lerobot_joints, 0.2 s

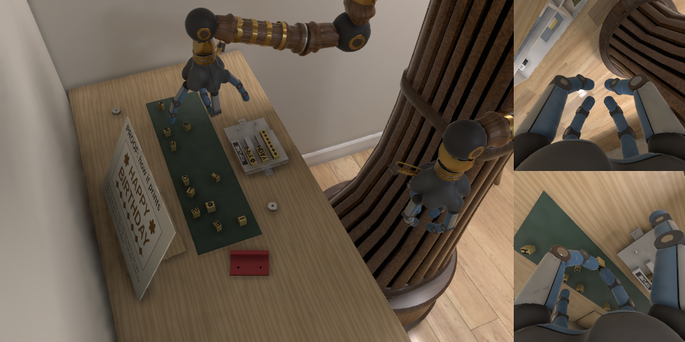R joints -16 0 27 107 -1 -107 -101, 526 -328 891, 1 -1 -100, 0 100 -1, 11, tips 0 -15 163, 117 0 176, 0 15 164, -116 0 176. L joints -5 -50 1 137 1 -87 94, 177 240 874, 0 0 -100, -1 -100 0, 34, tips 0 27 179, 27 0 179, 0 -27 178, -27 0 179. Torso joints 558. Base. Camera 826 638 1844, -27 -57 -78, -91 42 0
{"right_j1.pos": -16.0, "right_j2.pos": 0.5, "right_j3.pos": 27.0, "right_j4.pos": 107.1, "right_j5.pos": -0.6, "right_j6.pos": -107.1, "right_j7.pos": -101.0, "right_grip.pos": 5, "right_thumb_x.pos": 0.0, "right_thumb_y.pos": -15.0, "right_thumb_z.pos": 163.3, "right_index_x.pos": 117.4, "right_index_y.pos": 0.3, "right_index_z.pos": 176.4, "right_middle_x.pos": -0.4, "right_middle_y.pos": 15.4, "right_middle_z.pos": 163.9, "right_ring_x.pos": -116.2, "right_ring_y.pos": 0.0, "right_ring_z.pos": 176.3, "left_j1.pos": -5.0, "left_j2.pos": -49.9, "left_j3.pos": 1.3, "left_j4.pos": 137.4, "left_j5.pos": 1.1, "left_j6.pos": -87.3, "left_j7.pos": 93.6, "left_grip.pos": 17, "left_thumb_x.pos": 0.0, "left_thumb_y.pos": 26.9, "left_thumb_z.pos": 178.8, "left_index_x.pos": 26.5, "left_index_y.pos": 0.0, "left_index_z.pos": 178.6, "left_middle_x.pos": 0.0, "left_middle_y.pos": -26.6, "left_middle_z.pos": 178.5, "left_ring_x.pos": -27.1, "left_ring_y.pos": 0.1, "left_ring_z.pos": 179.3, "t1.pos": 558.3, "forward.pos": 0.0, "left.pos": 0.0, "turn_left.pos": 0.0}

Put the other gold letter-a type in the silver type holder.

{"right_j1.pos": -18.7, "right_j2.pos": -2.1, "right_j3.pos": 23.7, "right_j4.pos": 109.6, "right_j5.pos": 0.8, "right_j6.pos": -107.9, "right_j7.pos": -120.9, "right_grip.pos": 0, "right_thumb_x.pos": 0.0, "right_thumb_y.pos": -3.0, "right_thumb_z.pos": 153.5, "right_index_x.pos": 115.4, "right_index_y.pos": 0.3, "right_index_z.pos": 177.5, "right_middle_x.pos": -0.4, "right_middle_y.pos": -3.4, "right_middle_z.pos": 149.4, "right_ring_x.pos": -116.3, "right_ring_y.pos": 0.0, "right_ring_z.pos": 176.2, "left_j1.pos": -5.0, "left_j2.pos": -49.9, "left_j3.pos": 1.3, "left_j4.pos": 137.4, "left_j5.pos": 1.1, "left_j6.pos": -87.3, "left_j7.pos": 93.6, "left_grip.pos": 18, "left_thumb_x.pos": 0.0, "left_thumb_y.pos": 27.1, "left_thumb_z.pos": 178.6, "left_index_x.pos": 26.7, "left_index_y.pos": 0.0, "left_index_z.pos": 178.6, "left_middle_x.pos": 0.0, "left_middle_y.pos": -27.3, "left_middle_z.pos": 178.8, "left_ring_x.pos": -27.4, "left_ring_y.pos": 0.0, "left_ring_z.pos": 178.8, "t1.pos": 558.4, "forward.pos": 0.1, "left.pos": 0.1, "turn_left.pos": 0.0}
